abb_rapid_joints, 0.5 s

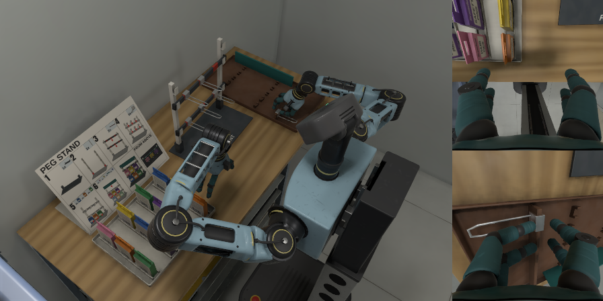R joints 120 111 -126 121 71 -68 16, 399 -457 821, 37 -1 -93, 93 -2 37, 22, tips 19 4 121, 19 42 131, -19 43 131, -19 7 118. L joints 118 41 -98 122 -69 84 -9, 366 85 974, 6 -5 -100, 2 -100 5, 112, tips 19 66 131, 19 -66 131, -19 -66 131, -19 66 131. Torso joints 600. Base. Camera -84 669 2015, 36 -52 -77, -82 -58 0
T_ROB_R: MoveAbsJ [120.0,110.7,-125.7,121.4,71.2,-68.1,16.4], vmax, fine, tool0;
T_ROB_R: g_MoveTo 21.9;
T_ROB_R: Set_thumb [18.9,4.2,121.5];
T_ROB_R: Set_index [18.6,42.3,131.0];
T_ROB_R: Set_middle [-18.6,42.8,131.1];
T_ROB_R: Set_ring [-18.6,7.3,118.3];
T_ROB_L: MoveAbsJ [118.5,40.6,-97.8,122.2,-68.9,84.4,-9.1], vmax, fine, tool0;
T_ROB_L: g_MoveTo 111.7;
T_ROB_L: Set_thumb [18.6,66.1,131.0];
T_ROB_L: Set_index [18.6,-66.1,131.0];
T_ROB_L: Set_middle [-18.6,-66.1,131.0];
T_ROB_L: Set_ring [-18.6,66.1,131.0];
Set_torso [600.4];
Set_base [0.0,0.0,0.0];

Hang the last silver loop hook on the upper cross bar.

T_ROB_R: MoveAbsJ [115.1,108.6,-124.7,120.4,70.9,-63.7,17.6], vmax, fine, tool0;
T_ROB_R: g_MoveTo 21.7;
T_ROB_R: Set_thumb [18.9,4.6,121.1];
T_ROB_R: Set_index [18.6,42.5,131.8];
T_ROB_R: Set_middle [-18.6,42.9,131.1];
Set_base [0.1,0.0,0.0];
